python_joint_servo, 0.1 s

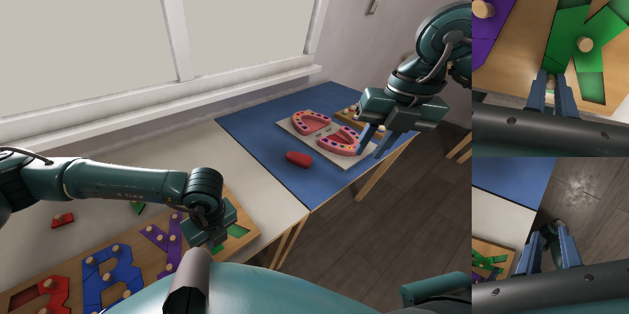R joints 86 79 -62 122 -78 111 77, 341 -346 237, 0 0 -100, -53 -85 0, 24. L joints 80 17 -99 118 -104 85 -52, 299 5 33, 0 1 -100, 42 -91 -1, 13. Torso joints 297. Base. Camera 110 -15 490, 71 -14 -69, -19 -98 0
right.servo_j([1.500, 1.372, -1.086, 2.123, -1.360, 1.930, 1.340])
right.gripper.move(0.024)
left.servo_j([1.395, 0.288, -1.727, 2.061, -1.816, 1.479, -0.910])
left.gripper.move(0.013)
torso.move(0.297)
base.move(0.000, 0.000, 0.000)

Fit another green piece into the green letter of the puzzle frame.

right.servo_j([1.500, 1.372, -1.086, 2.122, -1.360, 1.930, 1.339])
left.servo_j([1.393, 0.288, -1.729, 2.060, -1.818, 1.478, -0.910])
left.gripper.move(0.024)
